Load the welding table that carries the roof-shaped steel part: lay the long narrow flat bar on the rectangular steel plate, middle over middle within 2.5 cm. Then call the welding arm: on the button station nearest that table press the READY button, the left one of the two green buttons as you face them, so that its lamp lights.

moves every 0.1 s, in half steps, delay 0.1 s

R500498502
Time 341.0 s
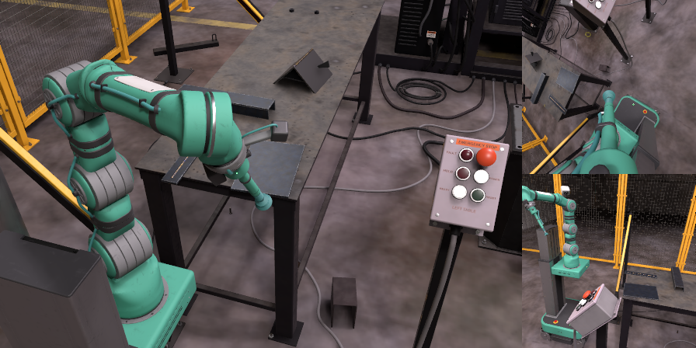C538 R495663434524586545534536413040e410621466

R504500508
R508504516498496498500
R514510534496492496500
R522516554494490494500
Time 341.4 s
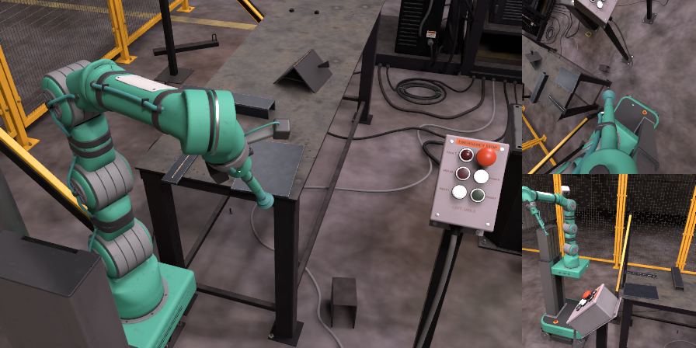C538 R496664437524586545536535413040e409621466

R530520574490488490500
R534526590490486488500
R534528600490484488500
R532530602490482488500
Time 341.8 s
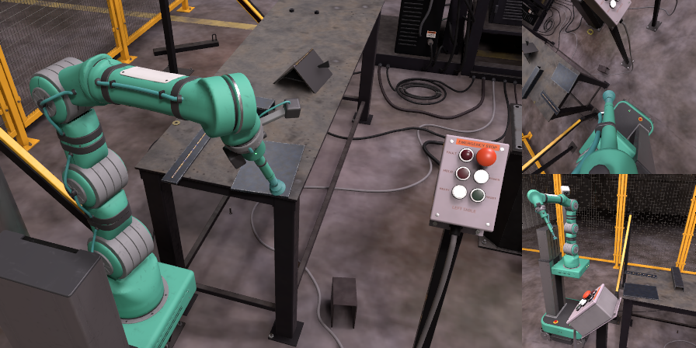C538 R503670454526587541547526415040e403622470

R528530602490482486500
R522530602490484486500
R518530602490484486500
R516530602490482488500
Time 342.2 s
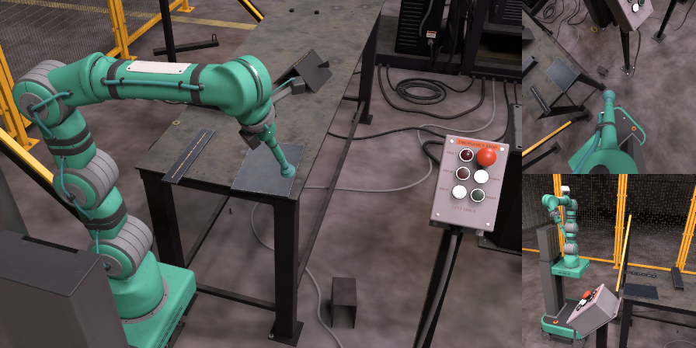C538 R508677476528589537559514421040e395623469

R512530600490482488500
R506530598492484488500
R502530596492484488500
R500532598492482488500
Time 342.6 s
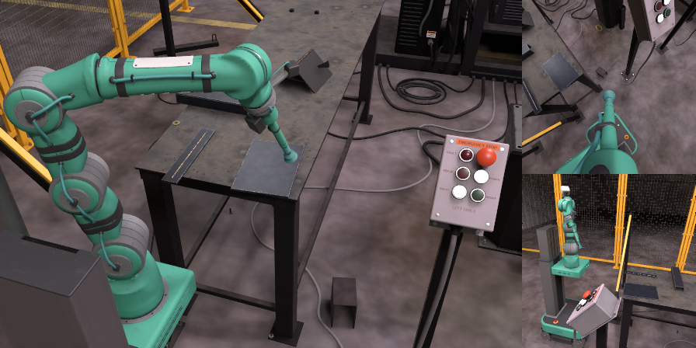C538 R510683498531589533570503428040e392623463

R496532600492482488500
R492532600492482488500
R488532600492482488500
R482534602492482488500
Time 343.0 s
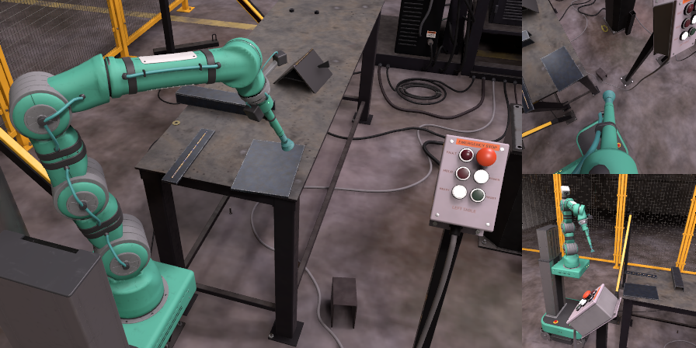C538 R509691519534589530578491438040e394623458

R478534604494480490500
R474534602496478492500
R472536600496476494500
R468536600498474494500
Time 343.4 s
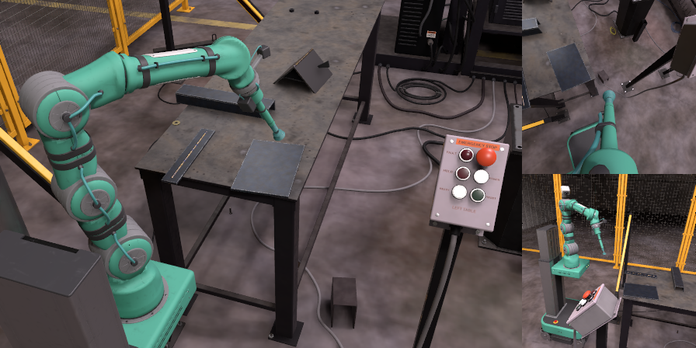C538 R504698542536588530586482452040e401622457

R464536600500474496500
R458536596502474498500
R456536594502472498500
R454536592500472498500
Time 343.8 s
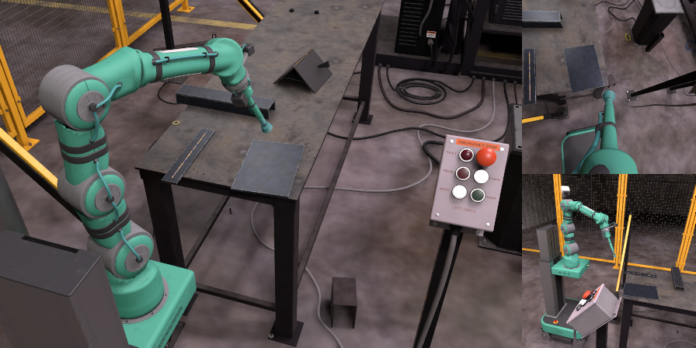C538 R495706563532588535593478469040e409622463

R450536592500472498500
R448536590502474498500
R444536586502474498500
R442538586500472498500
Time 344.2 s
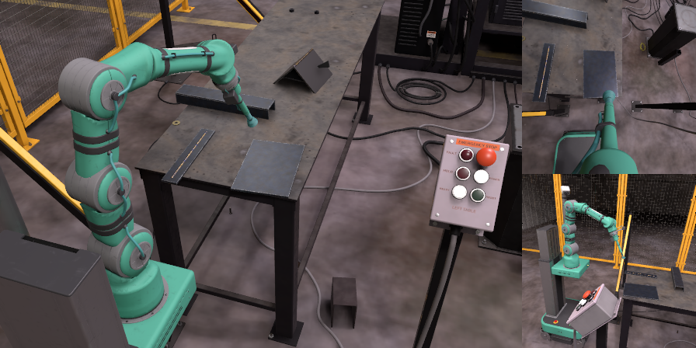C538 R484714583527588540596476488040e415622472

R440538584500472498500
R438538582502474498500
R436540580502474498500
R434540578500474498500
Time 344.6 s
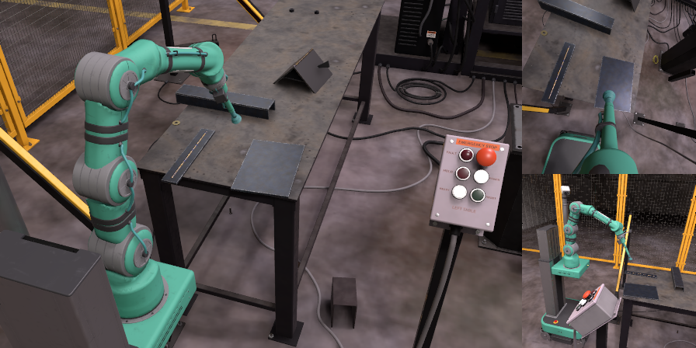C538 R471723602521588543596474507040e419624483

R432540576498474498500
R430542574496476500500
R430544572492476500500
R428546568486480502500
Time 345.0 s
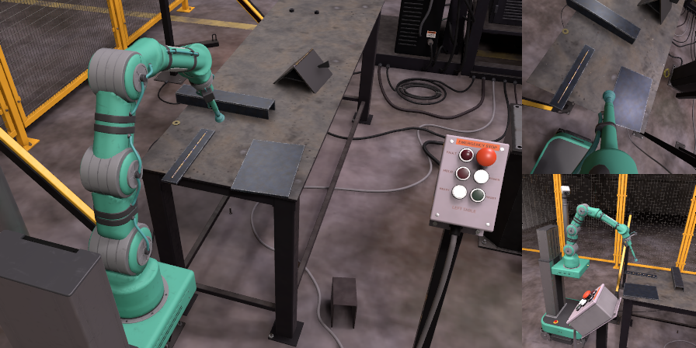C538 R456733618514589543593473526040e421629497

R428548564480484504500
R434548558478486506500
R440546552478488506500
R446546544478490506500
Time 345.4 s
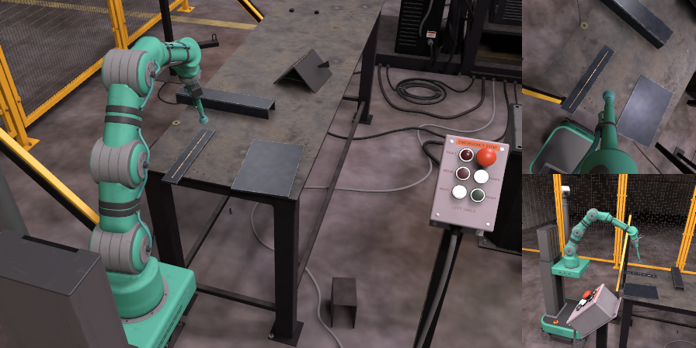C538 R441744632507595529589481541040e420638517

R452548538478492504500
R456548532478492504500
R462550528480492506500
R470556522480492506500
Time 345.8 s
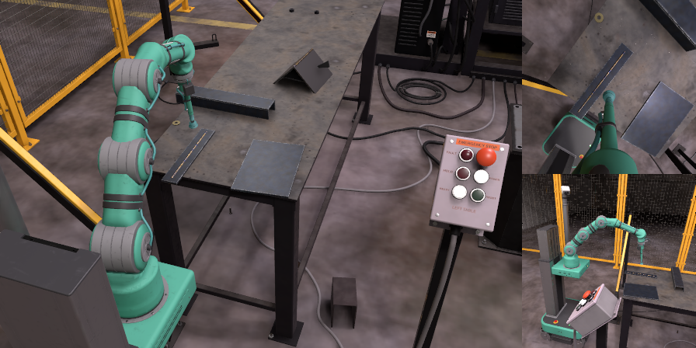C538 R430754641503599512587492549040e419653536

R480552514482494504500
R490538506488496502500
R496518500
hold
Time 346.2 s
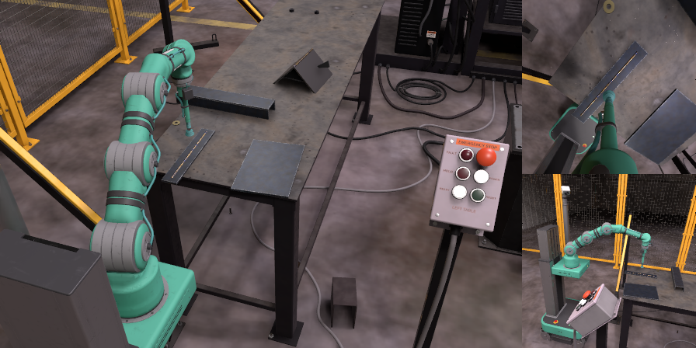C538 R426765644500600500585500553040e418669549

R500498498500500500500
R502498498
hold
R500502498
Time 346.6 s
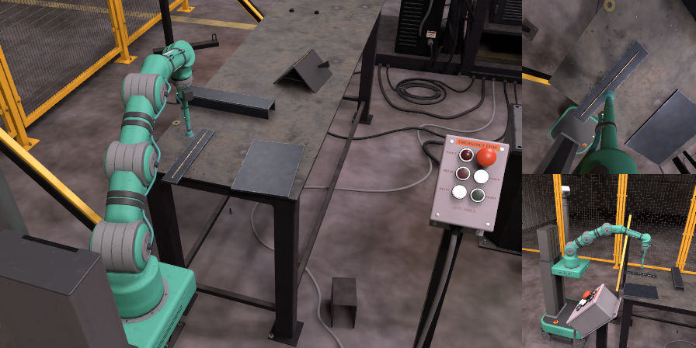C538 R426765644500600500585500553040e418669549

R500514498
R498538498
R498562498
R498572496
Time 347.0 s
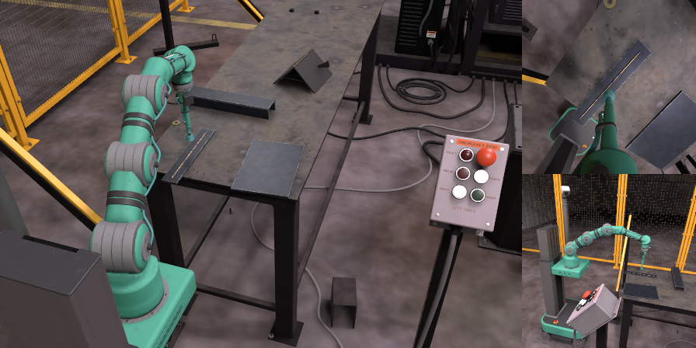C538 R426772644500600500585500553040e418671550

R500566496
R500552498500500500460
R500538498
R500522498
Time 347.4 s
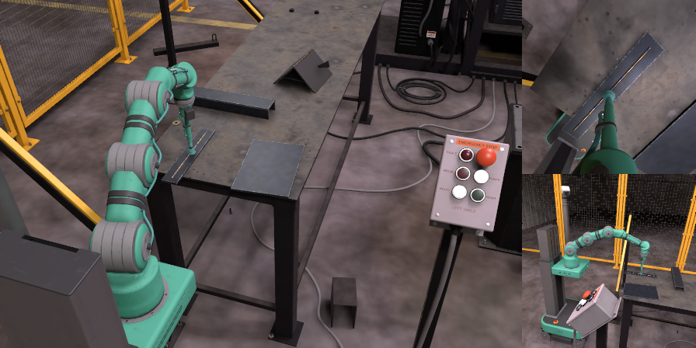C538 R426785643500600499585500553040e418676553

hold
hold
hold
hold
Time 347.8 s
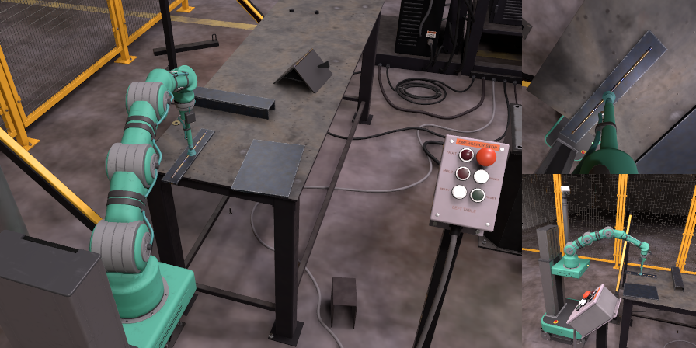C538 R426787643500600500585500552000e418678554

hold
R500494498
R500486498
R500470500
R502454502502498500500
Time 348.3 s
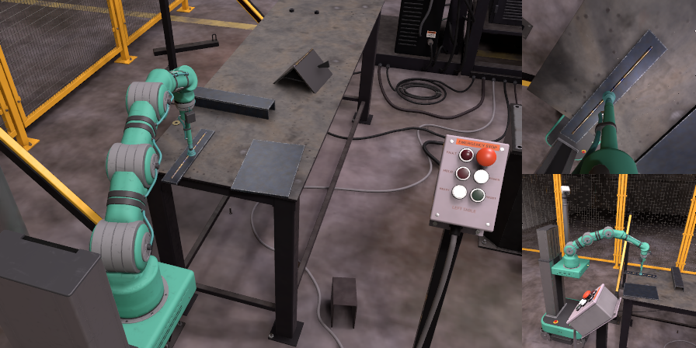C538 R426787643500600499585501552000e418678553

R502442506
R502438502
R500452502
R500468500
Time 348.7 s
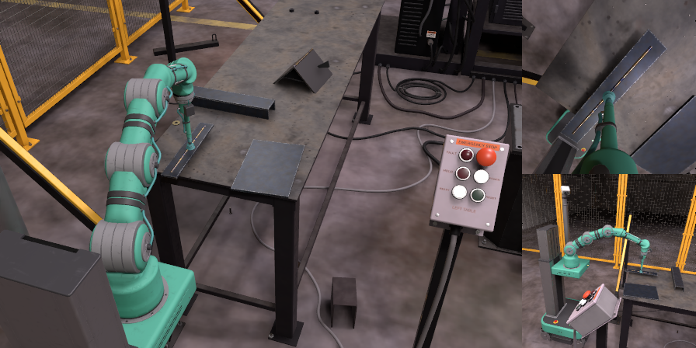C538 R426779643500600500585500553000e418674551

R500484500
hold
R502488500
hold
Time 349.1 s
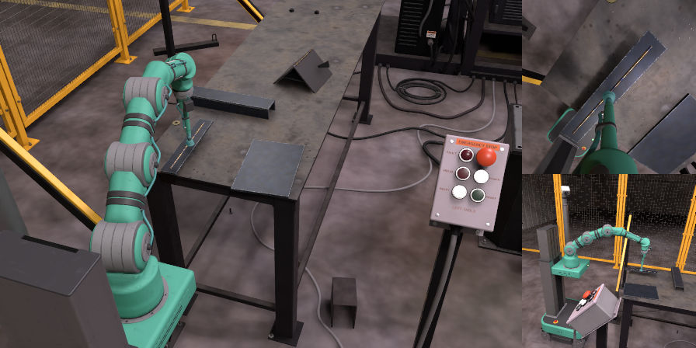C538 R425776643500600500585500553000e418673551

hold
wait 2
R500488498
hold
hold
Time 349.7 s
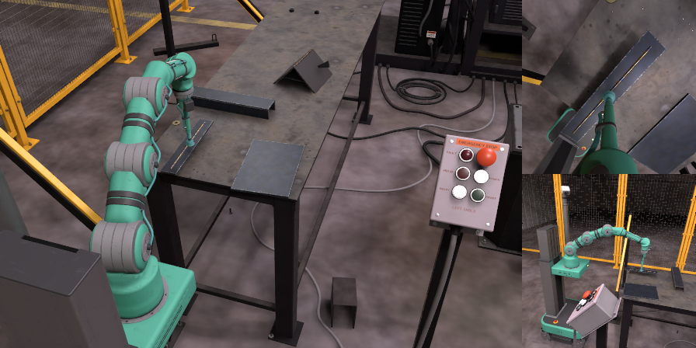C538 R426775643500600500585500553000e418673551

hold
R510490498
R520490494
R534488490
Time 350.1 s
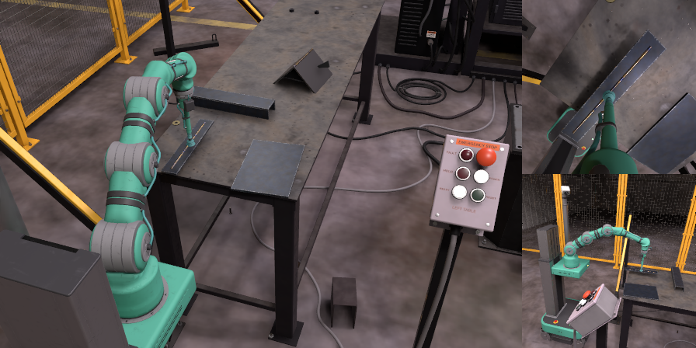C538 R427775643500600500585500553000e418672551

R548486486
R570484480
R584486474
R594486472
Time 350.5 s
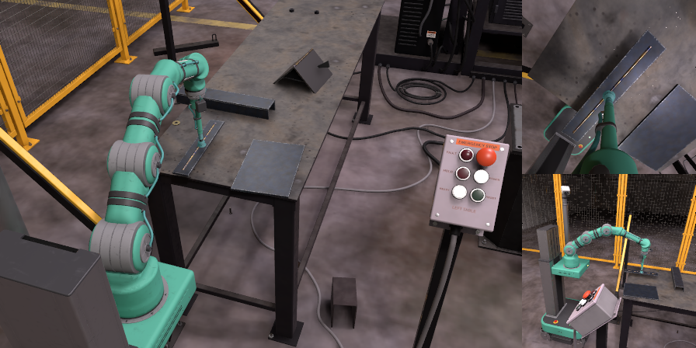C538 R439774639500600500585500553000e423670549

R600486472
R602488472
R602490470
R600490470
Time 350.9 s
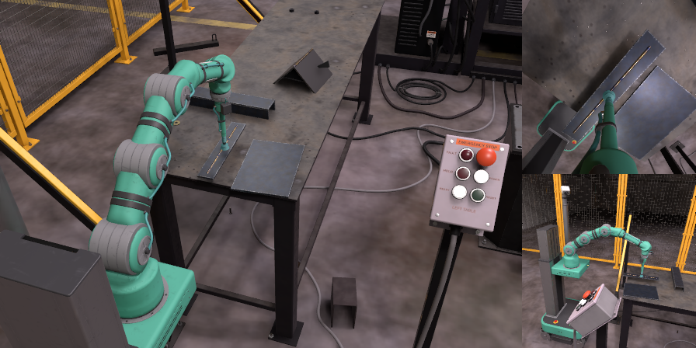C538 R461774633500600500585500553000e433669546

R602490470
R602490472
R600492472
R590502474
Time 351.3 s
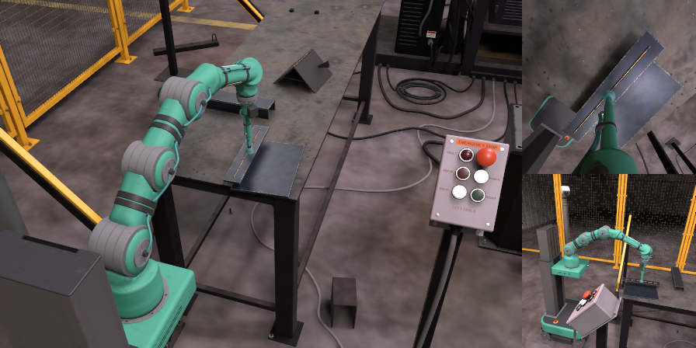C538 R483774627499600500585500553000e444670543

R580510478
R556522482
R534524490
R514522496
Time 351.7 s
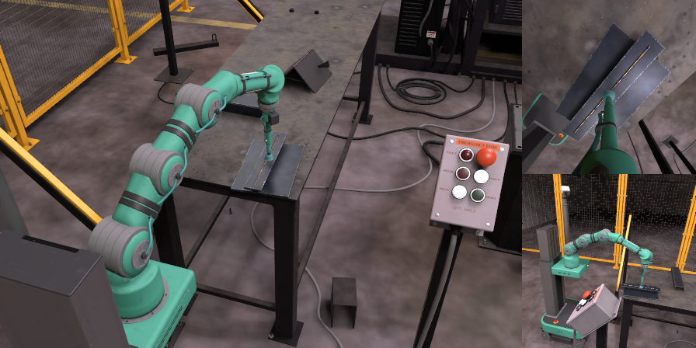C538 R498779623499600500585500553000e453675542

R506514498
R502508498
R500514498500500500530
R500508500
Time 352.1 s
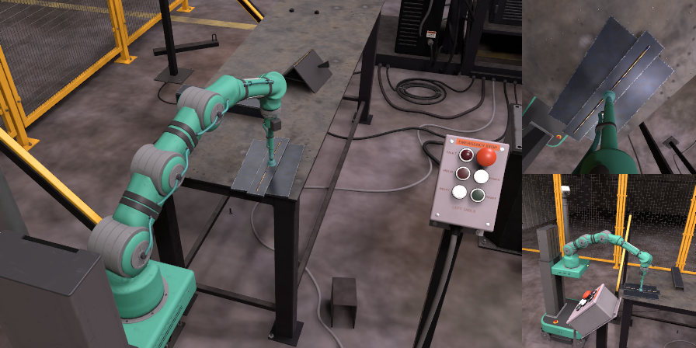C538 R499783622500600500585500553000e454678542

hold
hold
hold
hold
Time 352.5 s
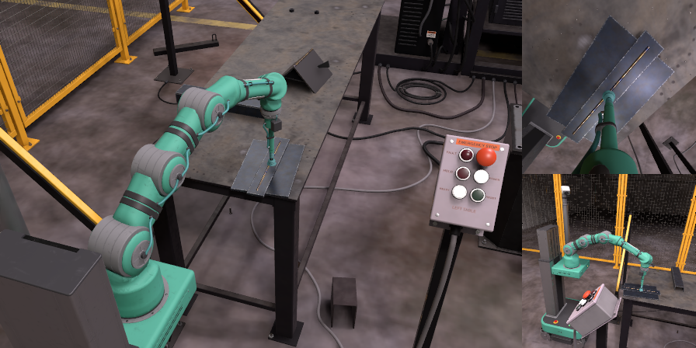C538 R499784623500600500585500553040e455678543

hold
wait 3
R498500496
R498500494
hold
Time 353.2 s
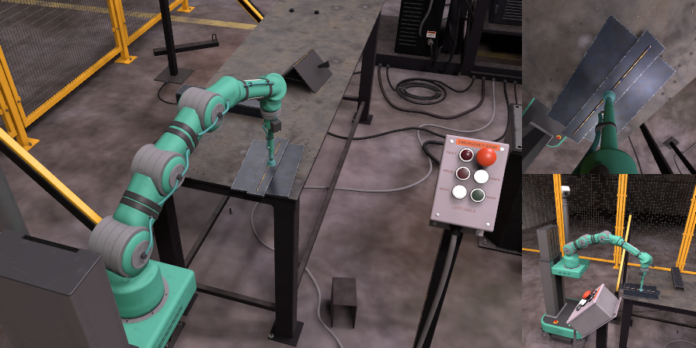C538 R499785623500600500585500553040e454678543

hold
hold
R500488498
R500474496502502498500
R506452488506504496500
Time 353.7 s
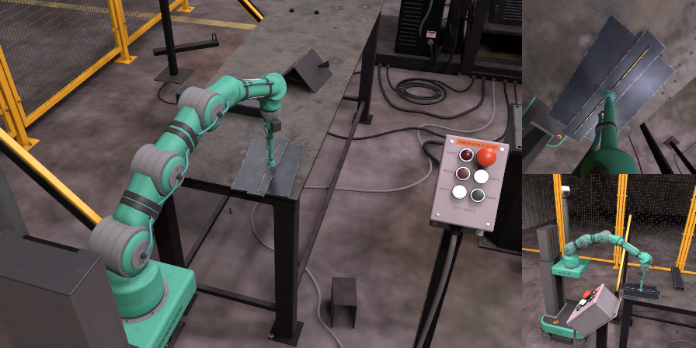C538 R499783622500600500585500553040e454678542

R510434480510508494500
R516426468514510492500
R520426458514512490500
R524426450516514490500
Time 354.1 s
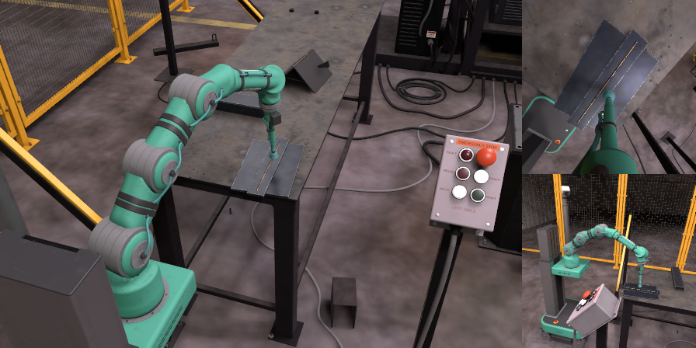C538 R502770617506599508588491547040e452664534

R530430446516514490500
R534430438518514488500
R538430432518516486500
R540428426520518486500
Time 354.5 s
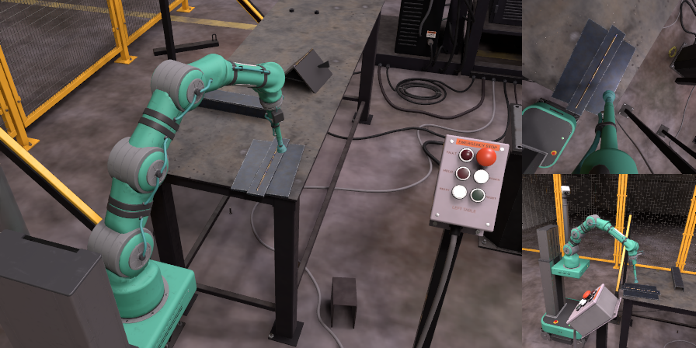C538 R509755605516596521591477535040e447647518

R544432424518518488500
R546434422516518488500
R546440420514518490500
R548440420510518492500
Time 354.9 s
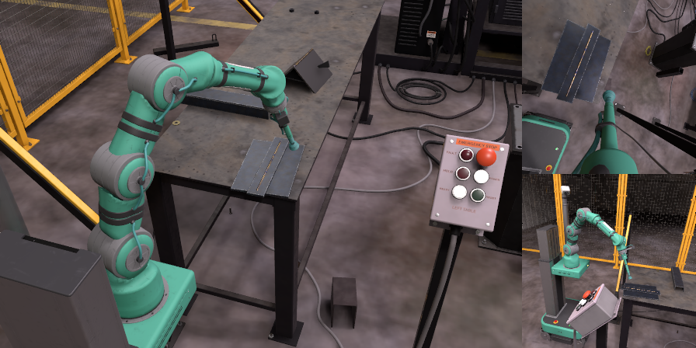C538 R518741588528591531592465518040e440635499

R550442420506518496500
R552444420502518496500
R554446418500518498500
R554448418498518498500
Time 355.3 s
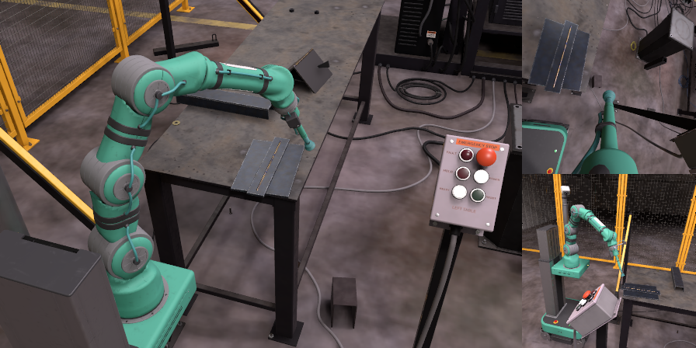C538 R530729571536588532592461504040e435629487

R554450418498518498500
R556450420498518498500
R558452418498518500500
R558456418498518500500
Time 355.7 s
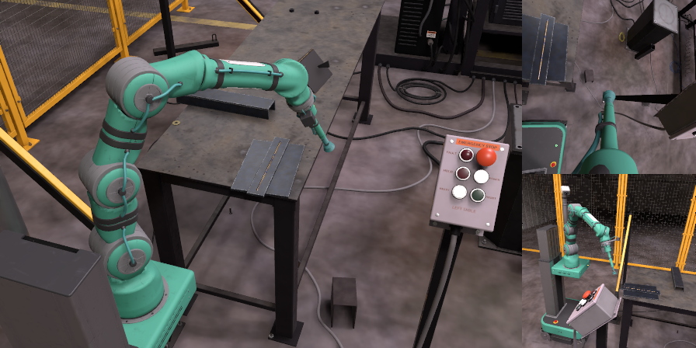C538 R542718553540588527592460492040e434627481

R560458420500518498500
R562458420500518498500
R564458420498518498500
R564462420498518498500
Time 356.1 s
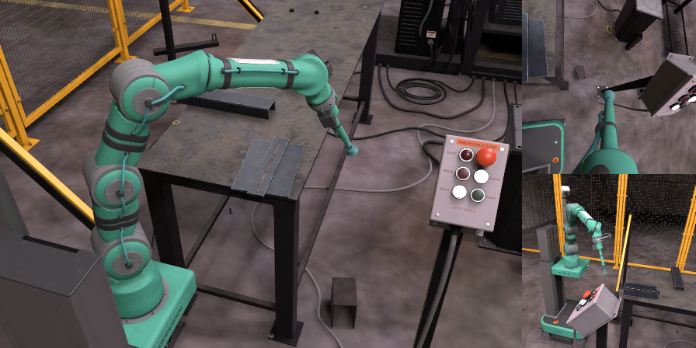C538 R555709535544587522590460480040e436627477

R566466422500518498500
R570466422500518498500
R574470424498518498500
R576474426498518498500
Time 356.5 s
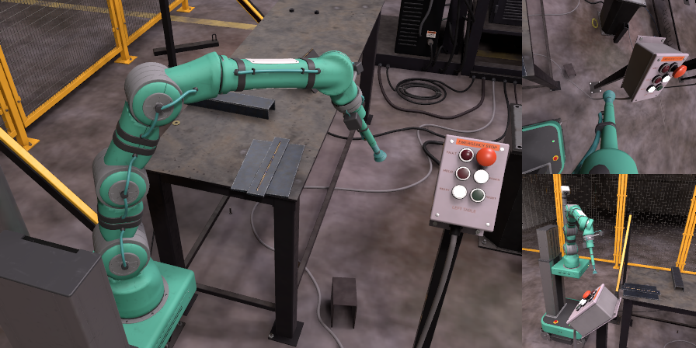C538 R570701518546587516586460468040e442628476

R580478430500518498500
R584482432500518498500
R588488440498518498500
R588496450500516498500
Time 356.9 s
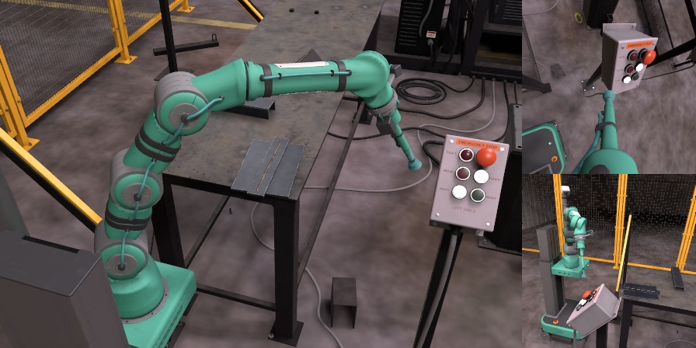C538 R588697503548587510581460457040e455633475

R580504464500512496500
R566508478
R544506490
R526506498500502498500
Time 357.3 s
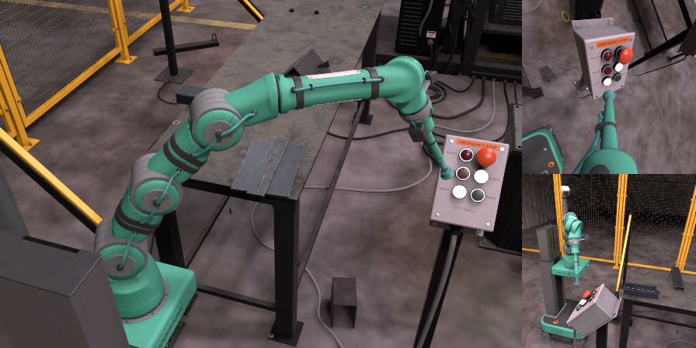C538 R605699496549587506578460452040e472643475

hold
hold
hold
R498498500
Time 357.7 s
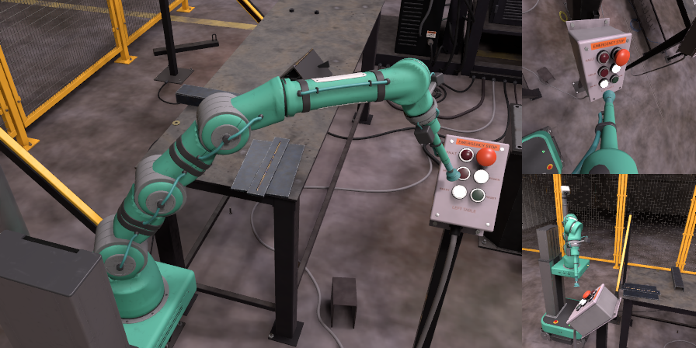C538 R607699496550587506577459451040e475646475

hold
hold
R498496502
hold
R498496502
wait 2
R504508502
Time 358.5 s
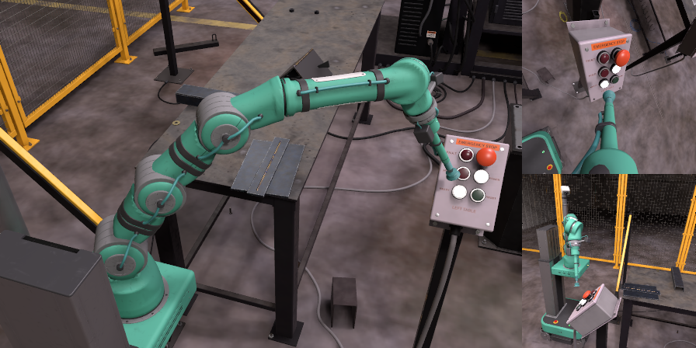C538 R607699496550587506577459451040e475646475

R512520502
R524542506
R532558508
R532560510
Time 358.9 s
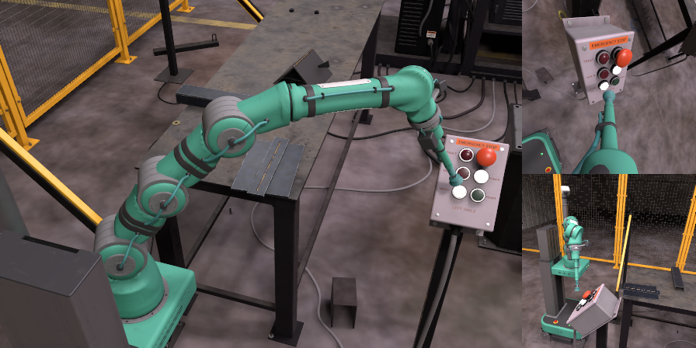C538 R611706497549587506577459451040e478648476

R528550510
R520536510
R514526508
R510520508
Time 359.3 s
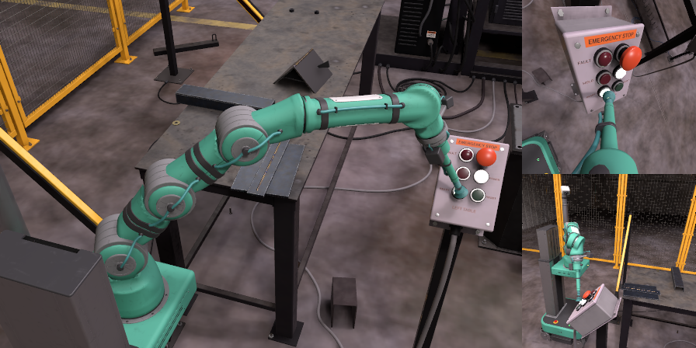C538 R617716499549587506577459451040e484655477

R510524508
R506518506
hold
hold
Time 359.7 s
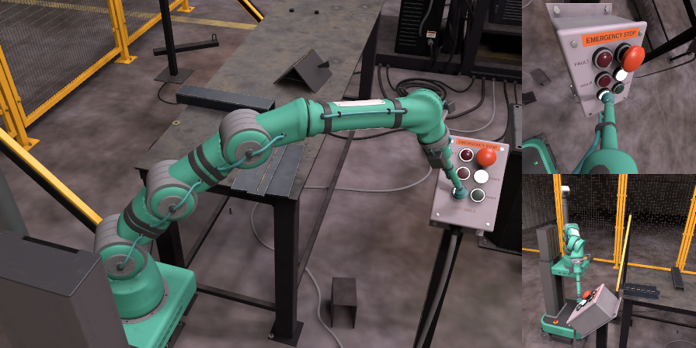C538 R618719499550586506577459451040e485657478

hold
R494498502
R488486500
R478466494
R468448486
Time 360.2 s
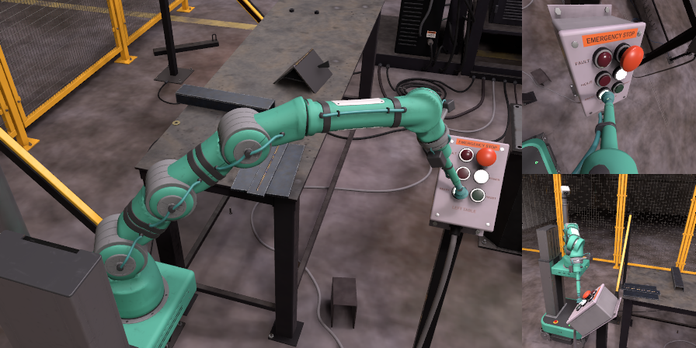C538 R618718499550586506577459451040e484656478

R460430478
R458420472
R460424472
R466436476
